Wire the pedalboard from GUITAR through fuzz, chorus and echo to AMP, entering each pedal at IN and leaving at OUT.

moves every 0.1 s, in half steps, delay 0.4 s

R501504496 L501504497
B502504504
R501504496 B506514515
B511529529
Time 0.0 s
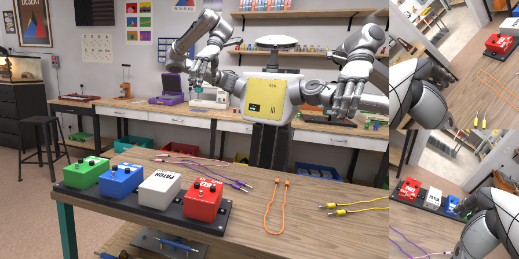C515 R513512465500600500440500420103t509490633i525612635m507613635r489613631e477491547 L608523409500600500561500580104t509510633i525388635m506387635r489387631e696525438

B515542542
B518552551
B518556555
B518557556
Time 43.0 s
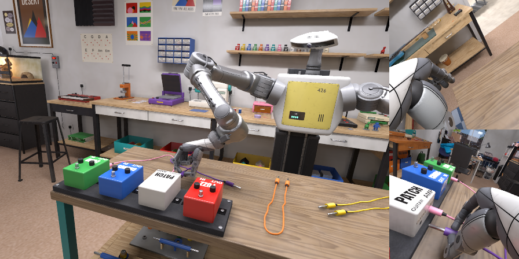C515 R495585420471593477409481537000t518541622i519563623m507548568r489546560e506499489 L693523377500600500532500595104t509510633i525388635m506387635r489387631e767525434

R498502496497498500500t504530482
R498502496497498500500t504530483
R499502494t504530483
R498502493t504530483
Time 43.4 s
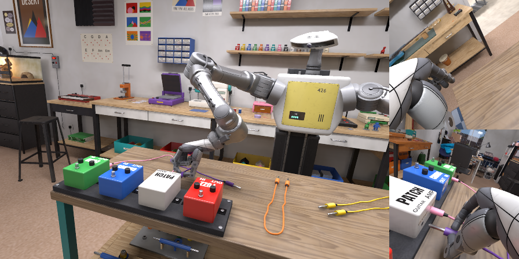C515 R495585419471592475409481536000t518541622i519563623m507548568r489546560e506499489 L693523377500600500532500595104t509510633i525388635m506387635r489387631e767525434

R496502492t504530482
R496502492t504530482
R496500492t504530483
R496500492t504530483
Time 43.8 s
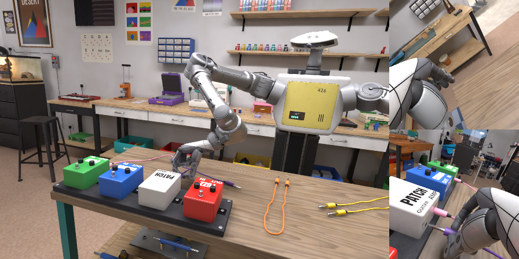C515 R494585417471592474408481535000t518541622i519563623m507548568r489546560e506499488 L693523377500600500532500595104t509510633i525388635m506387635r489387631e767525434

R496500492t504530483
R498502493t504530483
R498502493t504531483
R496502489t504530483
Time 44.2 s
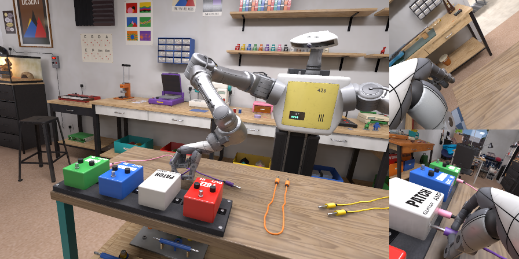C515 R494586415471592474408481535000t518541622i519563623m507548568r489546560e506500487 L693523377500600500532500595104t509510633i525388635m506387635r489387631e767525434

R494500488t504530483
R496502489t504531483
R496502492t504531483i505473482
R494500488t504530483
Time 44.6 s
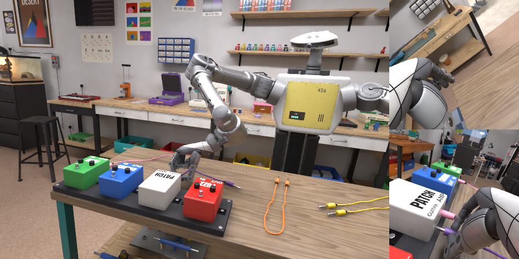C515 R493586414471592474408481535000t518541622i519563623m507548568r489546560e507500486 L693523377500600500532500595104t509510633i525388635m506387635r489387631e767525434

R494502485t504530482
R493502482t504531482
R492502481t504530483i506472481
R493502482t504530483
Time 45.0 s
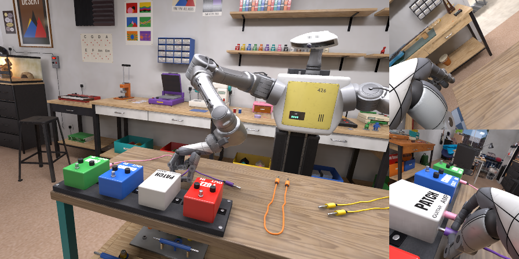C515 R493585412471592474408481535000t518541622i519563623m507548568r489546560e508501485 L693523378500600500533500595104t509510633i525388635m506387635r489387631e767525434

R494502485t504530483
R494502488t504530483
R494502488t504530483
Rt504530483
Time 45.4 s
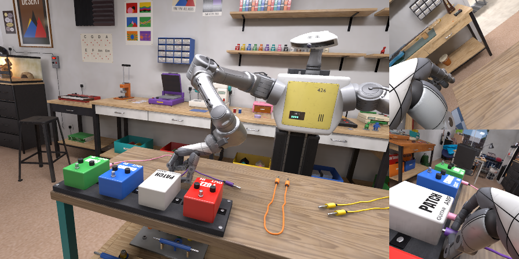C515 R492585410471592474408481535000t518541622i519563623m507548568r489546560e508501484 L693523377500600500532500595104t509510633i525388635m506387635r489387631e767525434

Rt504530483
Rt504530483
Rt504530483
Rt504530483
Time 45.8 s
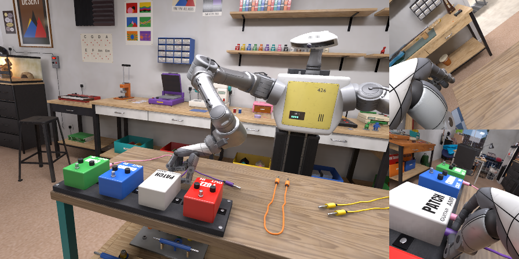C515 R492585409471592474408481535000t518541622i519562623m507548568r489546560e509502483 L693523378500600500532500595104t509510633i525388635m506387635r489387631e767525434

Rt504530483
R496502495t504530483
R499502504t504528485i506475483
R502502507t501513495i502487494e502486501
Rt500499500i500499500e503488500
R502502504i500501500
Rt500499500
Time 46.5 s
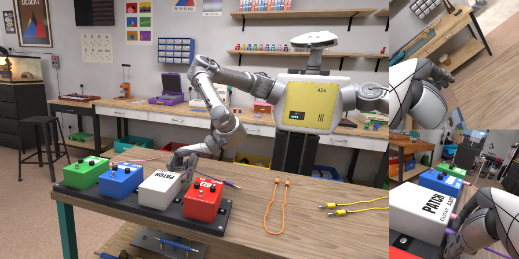C515 R492585409471592474408481535000t518541622i519562623m507548568r489546560e509502483 L693523377500600500532500595104t509510633i525388635m506387635r489387631e767525434

Rt500499500i500501500
Rt500498500i500501500
Rt499493500i499505500m500499502r500499502
Ri499506500m500499506r500499505
